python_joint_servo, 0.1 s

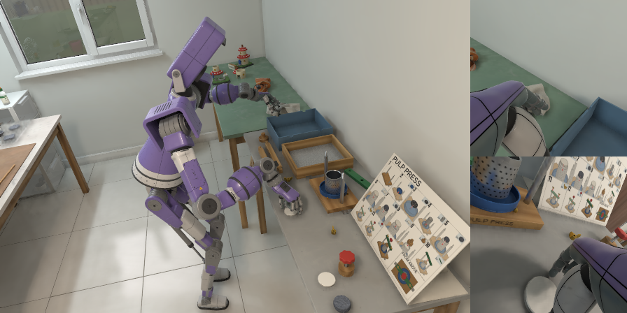R joints 39 36 -36 113 2 -91 73, 470 -225 16, 0 -1 -100, 83 -56 1, 44, tips 15 7 124, 15 87 125, 6 44 74, -10 40 66. L joints -5 56 27 111 28 -53 96, 456 520 141, 60 -22 -77, -34 -94 0, 96, tips 15 12 123, 21 -106 124, 4 -106 125, -13 -107 122. Torso joints 457. Base. Camera 396 -1320 998, -10 84 -54, 99 4 -12
right.servo_j([0.678, 0.621, -0.635, 1.964, 0.040, -1.595, 1.266])
right.gripper.move(0.044)
right.move_thumb(0.015, 0.007, 0.124)
right.move_index(0.015, 0.087, 0.125)
right.move_middle(0.006, 0.044, 0.074)
right.move_ring(-0.010, 0.040, 0.066)
left.servo_j([-0.085, 0.973, 0.478, 1.933, 0.497, -0.926, 1.676])
left.gripper.move(0.096)
left.move_thumb(0.015, 0.012, 0.123)
left.move_index(0.021, -0.106, 0.124)
left.move_middle(0.004, -0.106, 0.125)
left.move_ring(-0.013, -0.107, 0.122)
torso.move(0.457)
base.move(0.000, 0.000, 0.000)

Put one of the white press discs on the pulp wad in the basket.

right.servo_j([0.674, 0.617, -0.638, 1.951, 0.032, -1.579, 1.270])
right.move_thumb(0.015, 0.006, 0.124)
right.move_ring(-0.010, 0.040, 0.065)
left.servo_j([-0.084, 0.974, 0.477, 1.932, 0.497, -0.926, 1.676])
